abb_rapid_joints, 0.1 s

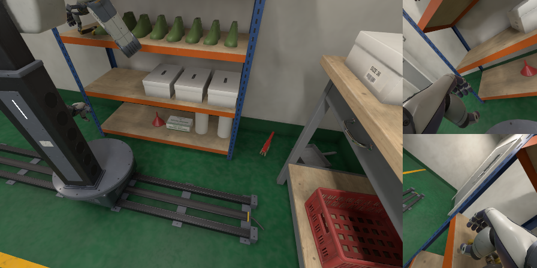R joints 29 12 -42 110 43 -60 -14, 487 101 903, 22 36 -91, 35 84 41, 40, tips 15 19 125, 21 75 126, 4 75 125, -12 75 122, -27 77 110. L joints -23 7 -59 66 91 65 -52, 177 36 494, 35 1 -94, -91 -25 -34, 48, tips 15 -16 124, 21 -78 126, 4 -79 126, -12 -79 121, -28 -81 109. Torso joints 677. Base. Camera -700 -652 1174, 74 0 -67, 2 -100 3
T_ROB_R: MoveAbsJ [28.5,12.3,-42.5,110.1,42.7,-59.7,-14.2], vmax, fine, tool0;
T_ROB_R: g_MoveTo 40.4;
T_ROB_R: Set_thumb [15.2,19.3,124.8];
T_ROB_R: Set_index [20.9,74.8,125.6];
T_ROB_R: Set_middle [3.6,74.7,125.0];
T_ROB_R: Set_ring [-12.1,75.2,122.0];
T_ROB_R: Set_little [-27.5,76.9,109.5];
T_ROB_L: MoveAbsJ [-22.9,6.6,-59.3,65.5,91.4,64.8,-51.6], vmax, fine, tool0;
T_ROB_L: g_MoveTo 47.7;
T_ROB_L: Set_thumb [14.8,-15.7,124.0];
T_ROB_L: Set_index [21.4,-78.1,125.6];
T_ROB_L: Set_middle [3.8,-78.6,125.5];
T_ROB_L: Set_ring [-12.2,-78.9,121.3];
T_ROB_L: Set_little [-27.5,-81.3,109.3];
Set_torso [676.7];
Set_base [0.0,0.0,0.0];

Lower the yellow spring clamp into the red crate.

T_ROB_R: MoveAbsJ [40.3,12.5,-49.0,104.1,42.2,-64.0,-8.5], vmax, fine, tool0;
T_ROB_R: g_MoveTo 40.6;
T_ROB_R: Set_thumb [15.3,19.1,124.8];
T_ROB_R: Set_middle [3.7,74.3,125.4];
T_ROB_R: Set_ring [-12.2,75.0,122.0];
T_ROB_R: Set_little [-27.6,76.7,109.5];
T_ROB_L: MoveAbsJ [-23.0,6.6,-59.3,65.8,91.5,64.8,-51.8], vmax, fine, tool0;
T_ROB_L: g_MoveTo 47.8;
T_ROB_L: Set_thumb [14.8,-15.6,124.0];
T_ROB_L: Set_middle [3.6,-78.9,125.5];
T_ROB_L: Set_ring [-12.1,-79.0,121.3];
T_ROB_L: Set_little [-27.3,-81.8,109.1];
Set_base [-0.1,0.0,0.0];
